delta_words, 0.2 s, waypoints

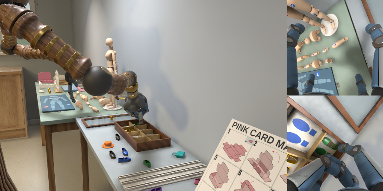R -24 449 1460, 17 90 41, 92 -30 27, 0, tips 0 35 115, 21 3 183, -1 -8 139, -24 -3 180. L -385 320 1735, 38 78 49, 70 10 -70, 195, tips 0 110 179, 110 0 179, 0 -110 179, -110 0 179. Base. Camera 500, 0 21 98, 100 0 0

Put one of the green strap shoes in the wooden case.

R right 1 up 15 near 32 tipnear 1 cw 5 tipleft 2t500499505i494496498m500492488r506501496 L right 0 tipaway 0
